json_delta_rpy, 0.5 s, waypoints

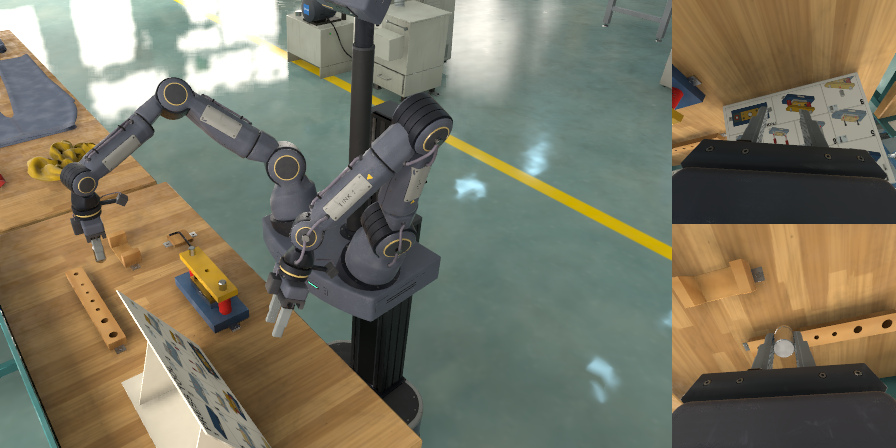R 558 -370 119, 0 0 -100, 21 98 0, 26. L 400 198 181, 42 0 -91, 37 91 17, 46. Base. Camera 911 948 1087, -55 -60 -58, -75 66 2

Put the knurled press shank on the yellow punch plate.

{"right": {"position": {"x": -112.6, "y": 161.1, "z": 55.0}, "rotation": {"roll": 0.3, "pitch": 0.2, "yaw": 29.7}, "grip": 0.00}, "left": {"position": {"x": 0.0, "y": 0.2, "z": 0.0}}}
